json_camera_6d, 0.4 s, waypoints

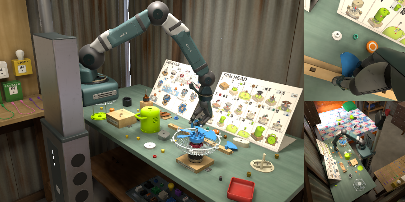R 210 117 1311, -57 82 8, 75 48 45, 0, tips 44 35 123, 21 41 116, 5 40 64. Base. Camera 615, 0 -94 -33
{"arm": {"position": [0.210, 0.117, 1.311], "rotation": [-0.327, -0.317, 0.890, 0.754, 0.481, 0.448], "gripper": 0.000, "thumb": [0.044, 0.035, 0.123], "index": [0.021, 0.041, 0.116], "middle": [0.005, 0.040, 0.064]}, "base": [0.000, 0.000, 0.000]}

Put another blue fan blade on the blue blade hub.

{"arm": {"position": [0.213, 0.079, 1.271], "rotation": [-0.132, -0.332, 0.934, 0.791, 0.532, 0.302], "gripper": 0.000, "thumb": [0.041, 0.038, 0.123], "index": [0.020, 0.041, 0.116], "middle": [0.006, 0.040, 0.064]}, "base": [0.000, 0.000, 0.000]}
